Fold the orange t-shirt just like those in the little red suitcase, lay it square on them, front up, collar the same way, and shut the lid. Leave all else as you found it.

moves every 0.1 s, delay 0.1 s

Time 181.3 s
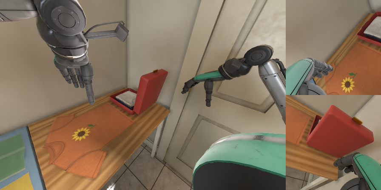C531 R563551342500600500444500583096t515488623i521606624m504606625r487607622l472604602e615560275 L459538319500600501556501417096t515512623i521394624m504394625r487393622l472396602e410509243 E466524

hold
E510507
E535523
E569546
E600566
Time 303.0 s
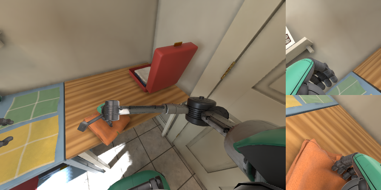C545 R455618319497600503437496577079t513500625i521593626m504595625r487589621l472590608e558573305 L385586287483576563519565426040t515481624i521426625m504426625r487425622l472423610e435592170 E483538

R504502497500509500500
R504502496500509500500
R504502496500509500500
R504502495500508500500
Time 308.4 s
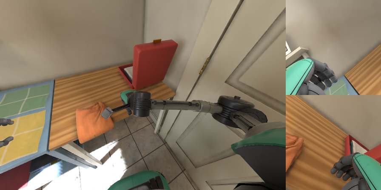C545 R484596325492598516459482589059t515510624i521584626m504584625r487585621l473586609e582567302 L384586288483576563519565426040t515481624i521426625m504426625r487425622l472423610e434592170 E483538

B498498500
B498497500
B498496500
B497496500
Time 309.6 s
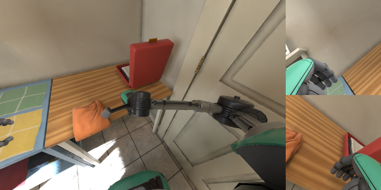C545 R484596325492598516459482589059t515510624i521584626m504584625r487585621l473586609e583567302 L385586288483576562519565426040t515481624i521426625m504426625r487425622l472423610e435592170 E483538

B493492500
B493491500
B493491500
B494491500
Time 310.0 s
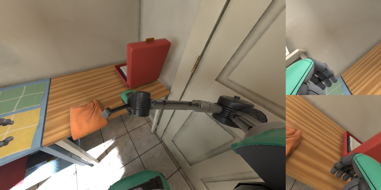C545 R484596325492598516458482589059t515510624i521584626m504584625r487585621l473586609e583567302 L385586287483576562519565426040t515481624i521426625m504426625r487425622l472423610e435592170 E483538

B493491500
B493491500
B493491500
B494491500
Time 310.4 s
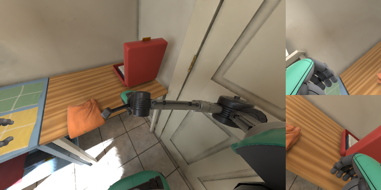C545 R484596325492598516458482589059t515510624i521584626m504584625r487585621l473586609e583567302 L385586287483576562519565426040t515481624i521426625m504426625r487425622l472423610e435592170 E483538

B494492500
L500500500 B494492500
B494493500
B495493500
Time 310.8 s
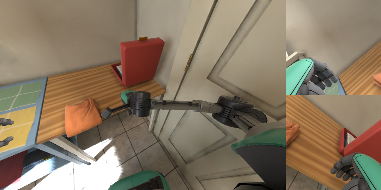C545 R484596325492598516459482589059t515510624i521584626m504584625r487585621l473586609e583567302 L385586287483576562519565426040t515481624i521426625m504426625r487425622l472423610e435592170 E483538

B495494500
B495494500
B496495500
B497495500
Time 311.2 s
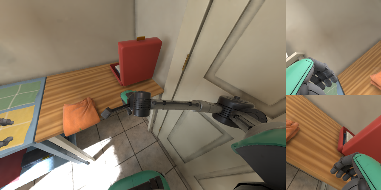C545 R484596325492598516459482589059t515510624i521584626m504584625r487585621l473586609e583567302 L385586287483576562519565426040t515481624i521426625m504426625r487425622l472423610e435592170 E483538

B497496500
B497496500
hold
B499498500
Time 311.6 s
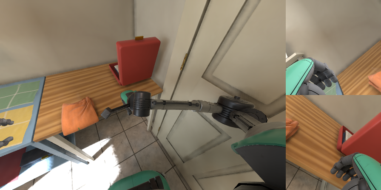C545 R484596325492598516459482589059t515510624i521584626m504584625r487585621l473586609e583567302 L385586287483576562519565426040t515481624i521426625m504426625r487425622l472423610e435592170 E483538

hold
hold
hold
hold
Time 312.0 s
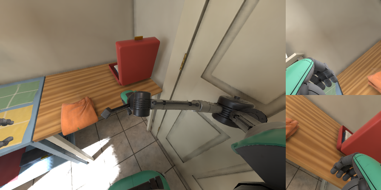C545 R484596325492598516459482589059t515510624i521584626m504584625r487585621l473586609e583567302 L385586287483576562519565426040t515481624i521426625m504426625r487425622l472423610e435592170 E483538

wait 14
Re499507496
Re496520489
Re494530483
Re492533479
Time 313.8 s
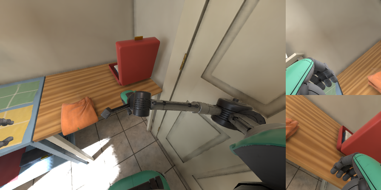C545 R484596325492598516458482589060t515510624i521584626m504584625r487585621l473586609e583571300 L385586287483576563519565426040t515481624i521426625m504426625r487425622l472423610e435592170 E483538

R500500499e489532476
Re487531474
Re485531473
R500501500e483530471
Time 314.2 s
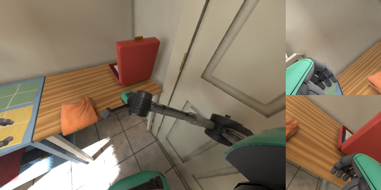C545 R484596325492598516458482589060t515510624i521584626m504584625r487585621l473586609e578584290 L385586287483576563519565426040t515481624i521426625m504426625r487425622l472423610e435592170 E483538

Re481528470
Re486518478
hold
hold
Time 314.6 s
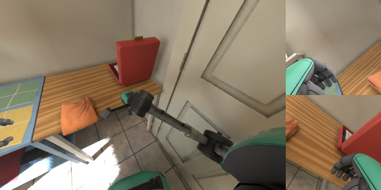C545 R484596325492598516459482589060t515510624i521584626m504584625r487585621l473586609e572595279 L385586287483576562519565426040t515481624i521426625m504426625r487425622l472423610e435592170 E483538

R500500500
hold
R500501499 L501500500t500503500i500498500m500497500r500497500l500497500
R501510498499499499500 L507504501503499500500t500508500i500492500m500492500r500492500l500492500
R503520497498498499500 L514508502505499499500t500513500i500487500m500487500r500487500l500487499
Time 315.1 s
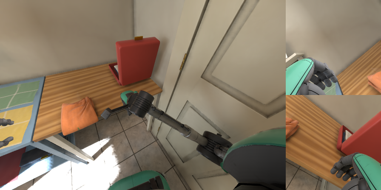C545 R484597325492598516459482589060t515510624i521584626m504584625r487585621l473586609e572595279 L385586287483576562519565426040t515481624i521425625m504425625r487425622l472423610e435592170 E483538

R504526496498498499500 L519511502506498499500t500513500i500488500m500488500r500488500l501489499e519496490
R504529496498498499500 L521512503507498499500i500492500e514491486
R504531495498498499500 L522514503508498499500e511489484
R504533494498498499500 L522514503508498498500l500499500e509489486
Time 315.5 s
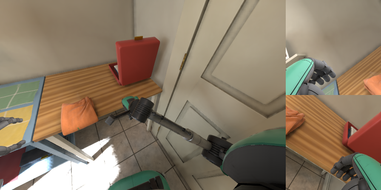C545 R485607323493599513456485589060t515510624i521584626m504584625r487585621l473586609e576596275 L392590289482571568522570432068t514495625i521412625m504412625r487411622l473409609e442590166 E483538

R504536493498498499500 L523514503509498498500
R505537494498497499500 L523514504509498498500
R506539493498497499500 L521516504509498499500
R507540492498497499500 L519514504510498499500
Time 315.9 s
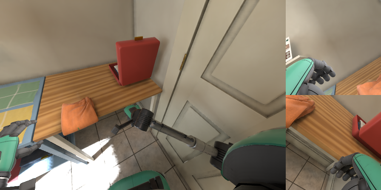C545 R487621321495599510453488587060t515510624i521584626m504584625r487585621l473586609e581596270 L401596291482562576526578442070t514496624i521411625m504411625r487411622l473409609e446586161 E483538

R507542491497497499500 L518514503508499499500
R507542491497497499500 L516513503506500500500
R508543491497498499500 L516513503505501501500
R508544491497497500500e507499493 L515513504505502501500
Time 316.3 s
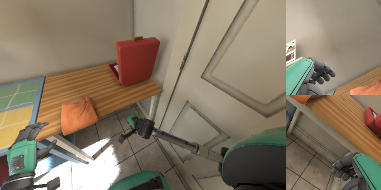C545 R490639317496600506449493586060t515510624i521584626m504584625r487585621l473586609e585596265 L409602292481553582527584452070t514496624i521411625m504411625r487411622l473409609e442584160 E483538

R508544490497497500500e506499494 L514513505504502501500
R508544490497497500500e504501494 L514512506504502502500
R509544489497497500500e501502493 L514512505504502502500
R510544489497497500500e500502493 L513512505504502501500
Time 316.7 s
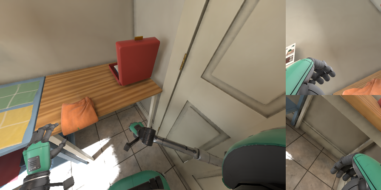C545 R493657313496600501445497584060t515510624i521584626m504584625r487585621l473586609e587596262 L415607294481547586524587458070t514496624i521411625m504411625r487411622l473409609e437585161 E483538

R509542489497497500500e498502494 L512510506504502501500
R509542488497497499500e496503495 L510510506504501501500
R509540489497498499500e494504496 L509510506504501502500
R509539489497498500500 L508510506504502502500
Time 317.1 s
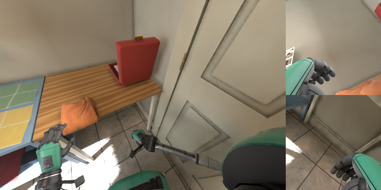C545 R497675308497600497441501581060t515510624i521584626m504584625r487585621l473586609e587597259 L420611297482541589521590463070t514496624i521411625m504411625r487411622l473409609e434587165 E483538

R509538489497498500500 L507508505504502501500
R509536489498497500500 L506507505504502501500
R509534490498497500500 L504507505503501501500
R509532490498498500500 L503506505503501501500
